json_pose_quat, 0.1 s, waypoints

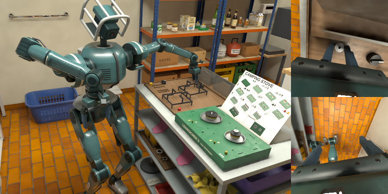R 389 -304 1036, 0 0 -100, 0 -100 0, 110. L 128 831 844, 9 23 -97, 93 -38 0, 32. Base. Camera 1228 -849 1662, -63 63 -45, 69 72 4
{"right": {"position": [0.389, -0.304, 1.036], "rotation": [0.000, -1.000, 0.000, 0.000], "gripper": 0.110}, "left": {"position": [0.128, 0.831, 0.844], "rotation": [0.071, -0.824, -0.553, -0.101], "gripper": 0.032}, "base": [0.000, 0.000, 0.000]}

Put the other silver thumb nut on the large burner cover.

{"left": {"rotation": [0.071, -0.824, -0.552, -0.102], "gripper": 0.031}, "base": [0.001, 0.000, 0.000]}
